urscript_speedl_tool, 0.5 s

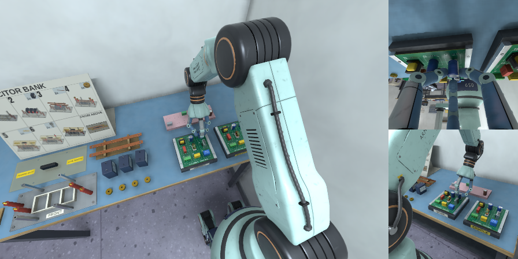R 29 618 372, 10 84 -53, 93 -26 -25, 20, tips 0 -20 146, 17 10 146, -13 8 145. Base. Camera 1489, 0 84 54, 100 0 0

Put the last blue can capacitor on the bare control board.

speedl(in_tool([0.003, -0.002, 0.006, 0.00, 0.00, 0.00]), a=5)
rq_move(246)
set_thumb([0.000, 0.000, 0.000])
set_index([0.000, 0.000, 0.000])
set_middle([0.000, 0.000, 0.000])
set_base([0.000, 0.000, 0.000])
